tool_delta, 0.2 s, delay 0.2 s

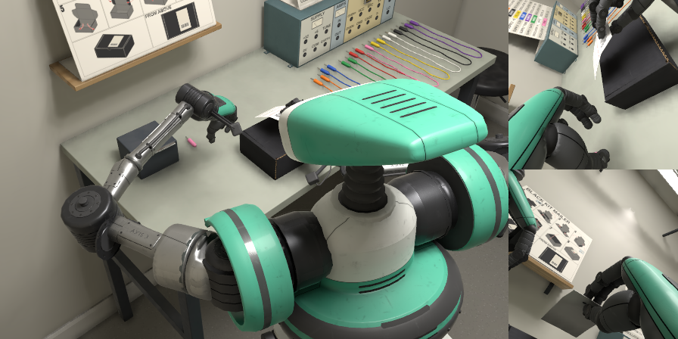R 82 863 1126, -61 27 74, -16 -96 21, 0, tips 15 42 124, 24 53 125, 6 54 124, -10 42 58, -22 41 52. L -90 876 1070, -18 96 21, -57 7 -82, 36, tips 15 -21 124, 24 -72 125, 6 -72 125, -10 -41 66, -22 -39 59. Base. Camera 1862, 0 68 73, 100 0 0

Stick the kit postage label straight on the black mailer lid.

R451494482500501500501t500505498i499498499m500498499r500500500l500500500 L534422497499496508499t500500500i500500500m500500500r500500499l500500500
